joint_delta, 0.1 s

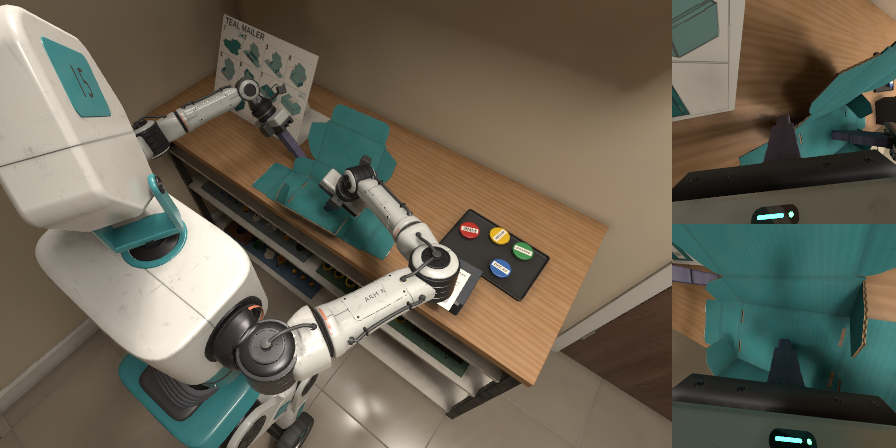R joints 85 28 -98 91 95 -53 59, 505 2 816, 10 46 -88, 4 -89 -46, 0. L joints 65 38 -59 65 97 -76 18, 601 179 837, 11 -57 -81, -5 -82 57, 0. Torso joints 301. Base. Camera -5 -419 1701, 44 34 -83, 59 -81 -2

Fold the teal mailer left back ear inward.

R491494492491490507500500 L465574490641510545557501 T499 B500500500
